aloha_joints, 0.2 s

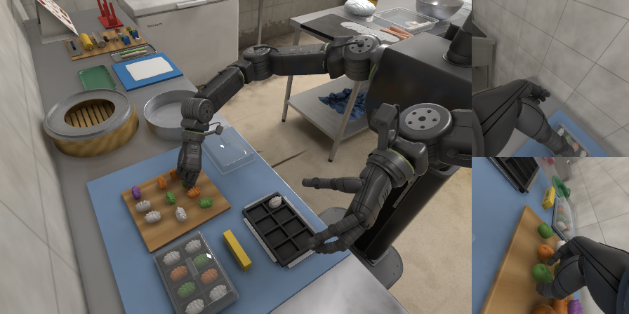R joints 59 62 -64 87 93 -46 -56, 592 -312 51, 33 -12 -94, 43 90 3, 20, tips 13 16 105, 13 62 105, 5 36 62, -8 34 56, -18 33 50. L joints 134 32 -120 125 -128 69 3, 545 58 315, 65 -59 -48, -61 -78 14, 81, tips 13 10 103, 18 -89 104, 3 -90 105, -11 -90 102, -24 -88 86. Torso joints 707. Camera 772 182 671, -40 -57 -72, -82 57 0
[2.346, 0.562, -2.100, 2.182, -2.229, 1.202, 0.052, 1.00, 0.013, 0.010, 0.103, 0.018, -0.089, 0.104, 0.003, -0.090, 0.105, -0.011, -0.090, 0.102, -0.024, -0.088, 0.086, 1.029, 1.075, -1.123, 1.518, 1.624, -0.810, -0.982, 0.25, 0.013, 0.016, 0.105, 0.013, 0.062, 0.105, 0.005, 0.036, 0.062, -0.008, 0.034, 0.056, -0.018, 0.033, 0.050, 0.707]

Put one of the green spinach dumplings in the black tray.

[2.347, 0.563, -2.100, 2.183, -2.230, 1.203, 0.052, 1.00, 0.013, 0.010, 0.103, 0.018, -0.089, 0.104, 0.003, -0.090, 0.105, -0.011, -0.090, 0.102, -0.024, -0.088, 0.086, 1.019, 1.072, -1.124, 1.514, 1.623, -0.800, -0.988, 0.25, 0.013, 0.017, 0.105, 0.013, 0.063, 0.105, 0.005, 0.036, 0.062, -0.008, 0.034, 0.056, -0.017, 0.033, 0.050, 0.707]
